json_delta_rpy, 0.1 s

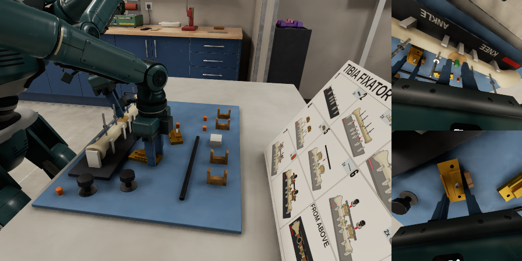R 505 -111 866, 0 0 -100, 15 99 0, 35. L 370 1 934, 29 8 -95, -27 96 0, 22. Base. Camera 679 -619 1225, -12 87 -47, 99 15 2

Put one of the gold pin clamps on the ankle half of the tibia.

{"right": {"grip": 0.20}, "left": {"position": {"x": 0.0, "y": -0.6, "z": 17.0}}}
